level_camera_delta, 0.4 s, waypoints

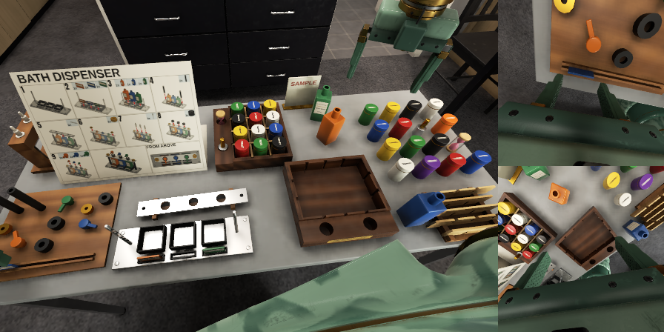R 264 278 403, 0 100 0, 92 0 -39, 110. L -554 517 111, 3 99 -14, 99 -1 14, 60. Base. Head -22 55. Camera 588, 0 82 57, 100 0 0

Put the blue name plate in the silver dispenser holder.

R500500500 L499540500500500501500 B500500500
